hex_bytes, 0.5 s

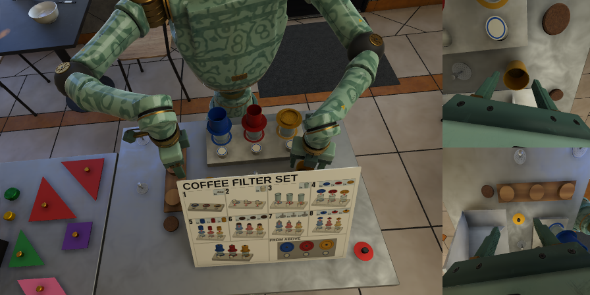R -174 637 349, 0 100 0, -25 0 97, 72. L 191 767 384, 0 100 0, 96 0 -27, 69. Base. Camera 838, -8 85 52, 100 9 0

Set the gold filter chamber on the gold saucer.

80080080080080080058D7F88008FF80280A7FE74B800800800
